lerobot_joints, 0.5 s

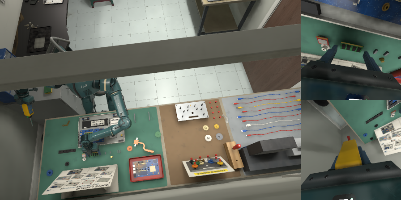R joints 117 75 -68 138 97 -105 69, 340 -288 351, 57 -8 -81, 14 99 0, 42. L joints 74 31 -88 95 -125 81 -98, 531 130 30, 33 9 -94, -25 97 0, 80. Torso joints 380. Base. Camera 659 643 1529, -39 -9 -92, -14 99 -3
{"right_j1.pos": 117.3, "right_j2.pos": 75.5, "right_j3.pos": -68.3, "right_j4.pos": 138.2, "right_j5.pos": 97.0, "right_j6.pos": -104.9, "right_j7.pos": 69.2, "right_grip.pos": 38, "left_j1.pos": 73.8, "left_j2.pos": 31.0, "left_j3.pos": -88.3, "left_j4.pos": 95.0, "left_j5.pos": -124.7, "left_j6.pos": 81.4, "left_j7.pos": -98.2, "left_grip.pos": 73, "t1.pos": 380.2, "forward.pos": 0.0, "left.pos": 0.0, "turn_left.pos": 0.0}

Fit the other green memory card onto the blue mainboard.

{"right_j1.pos": 117.4, "right_j2.pos": 75.4, "right_j3.pos": -68.2, "right_j4.pos": 138.2, "right_j5.pos": 97.2, "right_j6.pos": -105.0, "right_j7.pos": 69.3, "right_grip.pos": 29, "left_j1.pos": 73.2, "left_j2.pos": 30.8, "left_j3.pos": -88.7, "left_j4.pos": 94.6, "left_j5.pos": -125.3, "left_j6.pos": 80.7, "left_j7.pos": -98.1, "left_grip.pos": 68, "t1.pos": 380.3, "forward.pos": 0.0, "left.pos": 0.0, "turn_left.pos": 0.0}
